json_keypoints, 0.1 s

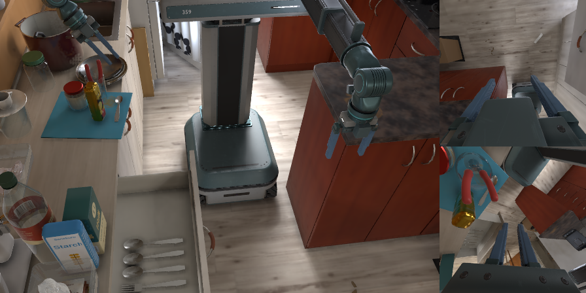R 347 -468 402, 15 54 -83, -49 77 42, 20. L 794 169 360, 0 0 -100, 0 -100 0, 80. Camera 1417 -270 1125, -66 10 -74, 13 99 2
{"right": {"points": [328.7, -533.3, 500.6, 356.5, -483.4, 393.2, 336.7, -452.5, 410.0]}, "left": {"points": [793.5, 168.9, 479.9, 793.6, 119.2, 359.8, 793.6, 219.2, 360.0]}}

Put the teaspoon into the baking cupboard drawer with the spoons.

{"right": {"points": [356.9, -512.7, 493.6, 358.1, -474.2, 378.1, 341.4, -441.9, 395.8]}, "left": {"points": [793.1, 169.2, 480.0, 793.3, 119.3, 360.0, 793.3, 219.3, 360.1]}}
